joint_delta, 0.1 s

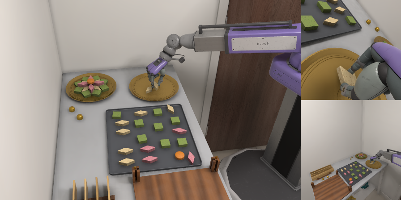R joints 48 78 121 34 -57 -64, 553 -418 869, 0 0 -100, 100 5 0, 3, tips 15 30 122, 15 65 122, 7 33 70, -8 29 65, -17 31 57. Torso joints 696. Camera 1209 662 1753, -40 -68 -61, -87 49 2

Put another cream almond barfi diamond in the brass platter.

R499495500501504498497t501510497i501491498m500500500r500500499l500500501
